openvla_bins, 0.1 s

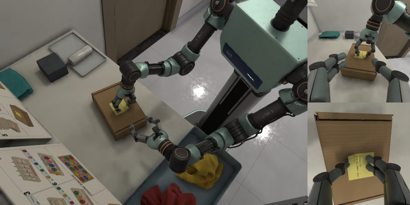R -153 18 1114, -23 63 74, -80 31 -51, 37, tips 0 -30 146, 12 24 147, -12 24 147. L -55 90 950, -63 -50 60, 77 -50 40, 59, tips 0 39 146, 12 -37 146, -12 -37 146. Base. Camera 1080, 12 -50 -86

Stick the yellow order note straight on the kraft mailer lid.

128 129 131 137 131 124 81 128 128 128 128 128 128 128 128 128 128 128 128 128 128 128 120 128 128 128 128 128 128 128 128 128 128 128 128
